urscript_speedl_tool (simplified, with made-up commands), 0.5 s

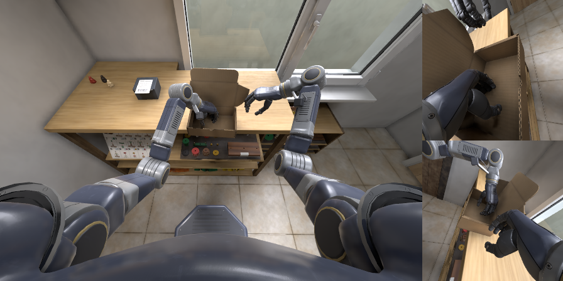R 188 468 450, -24 97 0, -92 -23 31, 28, tips 14 26 124, 22 69 125, 4 69 126, -13 69 121, -27 71 110. L -14 558 460, -4 100 -2, -88 -5 -47, 42, tips 15 -19 124, 21 -75 125, 4 -75 125, -13 -76 122, -27 -77 109. Base. Head 0 58. Camera 1377, 0 85 53, 100 0 0

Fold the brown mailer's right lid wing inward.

right: speedl(in_tool([-0.044, 0.002, -0.017, -0.49, 0.17, 0.44]), a=5)
right: rq_move(175)
right: set_thumb([0.000, -0.004, 0.000])
right: set_index([-0.002, 0.002, 0.000])
right: set_middle([0.000, 0.003, -0.001])
right: set_ring([0.000, 0.005, 0.000])
right: set_little([0.000, 0.003, 0.000])
left: speedl(in_tool([0.000, 0.000, 0.000, 0.00, 0.00, 0.00]), a=5)
left: rq_move(129)
left: set_thumb([0.000, 0.000, 0.000])
left: set_index([-0.001, -0.001, 0.000])
left: set_middle([0.000, 0.000, 0.000])
left: set_ring([0.000, 0.000, 0.000])
left: set_little([0.000, 0.000, 0.000])
set_base([0.000, 0.000, 0.000])
set_head([0.00, 0.00])
